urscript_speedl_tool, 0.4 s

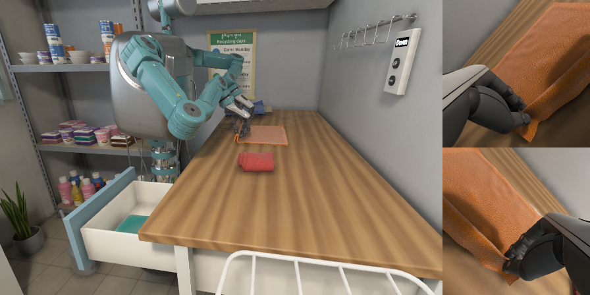R 75 291 919, -5 100 0, 99 5 -13, 0, tips 15 36 125, 22 51 126, 9 51 125. L 117 291 1128, -5 100 1, -96 -5 27, 0, tips 16 -35 125, 21 -51 126, 5 -50 124. Base. Camera 1163, -1 36 93, 100 2 0

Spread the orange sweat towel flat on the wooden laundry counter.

speedl(in_tool([-0.001, 0.004, 0.025, -0.09, 0.01, 0.00]), a=5) # right
rq_move(255) # right
set_thumb([0.000, 0.000, 0.000]) # right
set_index([0.000, 0.000, 0.000]) # right
set_middle([0.000, 0.000, 0.000]) # right
speedl(in_tool([0.001, 0.000, 0.024, 0.10, 0.01, 0.00]), a=5) # left
rq_move(255) # left
set_thumb([0.000, 0.000, 0.000]) # left
set_index([0.000, 0.000, 0.000]) # left
set_middle([0.000, 0.000, 0.000]) # left
set_base([0.000, 0.000, 0.000])
